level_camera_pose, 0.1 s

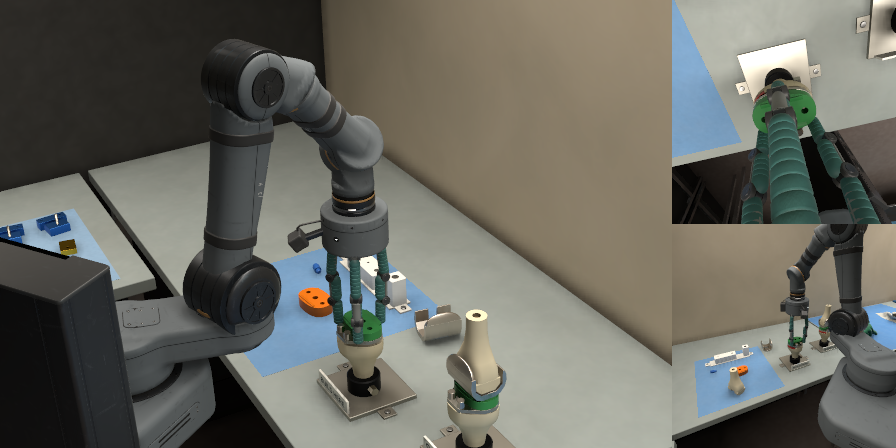R -15 947 1464, -1 100 -1, 84 0 -55, 59. Base. Camera 1081, -3 47 88, 100 5 0
R496737616499600499584500445059 B500500500

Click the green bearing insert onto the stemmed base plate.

R496737616499600499584500445069
